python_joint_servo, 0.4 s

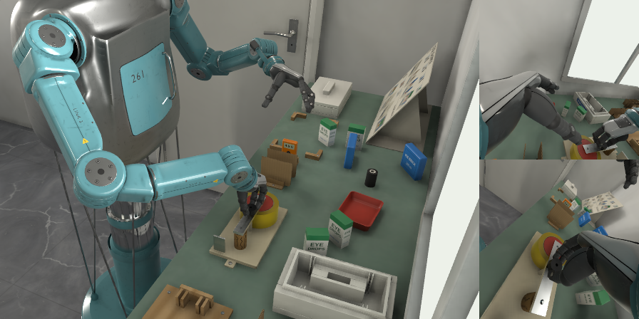R joints 49 30 -68 88 73 -54 -35, 443 -66 91, 0 -1 -100, 20 98 -1, 23, tips 15 28 124, 23 67 125, 6 66 124. L joints 5 33 -3 124 58 -53 46, 450 163 282, 15 -83 -53, -99 -12 -10, 96, tips 15 12 123, 21 -106 124, 4 -106 125. Torso joints 424. Base. Camera 759 -917 846, -32 77 -56, 92 39 2
right.servo_j([0.862, 0.531, -1.179, 1.530, 1.279, -0.947, -0.603])
right.gripper.move(0.023)
right.move_thumb(0.015, 0.028, 0.124)
right.move_index(0.023, 0.067, 0.125)
right.move_middle(0.006, 0.066, 0.124)
left.servo_j([0.080, 0.568, -0.046, 2.170, 1.012, -0.920, 0.799])
left.gripper.move(0.096)
left.move_thumb(0.015, 0.012, 0.123)
left.move_index(0.021, -0.106, 0.124)
left.move_middle(0.004, -0.106, 0.125)
torso.move(0.424)
base.move(0.000, 0.000, 0.000)

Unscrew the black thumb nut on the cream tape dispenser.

right.servo_j([1.047, 0.256, -1.247, 0.992, 1.670, -1.428, -1.661])
right.gripper.move(0.008)
right.move_thumb(0.017, 0.047, 0.118)
right.move_index(0.022, 0.057, 0.122)
right.move_middle(0.006, 0.058, 0.122)
left.servo_j([0.077, 0.568, -0.045, 2.171, 1.014, -0.919, 0.797])
